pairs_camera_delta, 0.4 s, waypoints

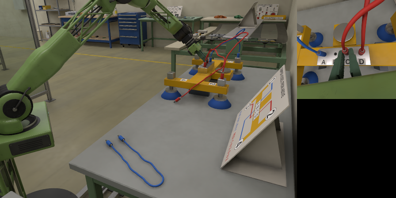R 357 -227 1393, 68 73 9, -32 39 -86, 14. Base. Camera 533, -4 -91 -40

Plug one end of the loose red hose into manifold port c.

position x=+1 y=+18 z=+7 rotation rx=-0.1 ry=+0.0 rz=+0.3 grip=-14 | base forward=+0 left=+0 turn_left=+0.0
